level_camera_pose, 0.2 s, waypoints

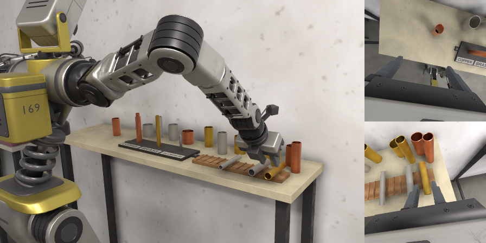R 232 326 888, 42 74 52, 78 -1 -63, 31. L -411 202 1410, 11 98 14, 78 0 -62, 110. Base. Camera 393, -1 22 97, 100 4 0
R558582472542574552578499437031 L397550602511598514578500438110 B500500500

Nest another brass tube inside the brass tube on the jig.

R558582472542574552578500437031
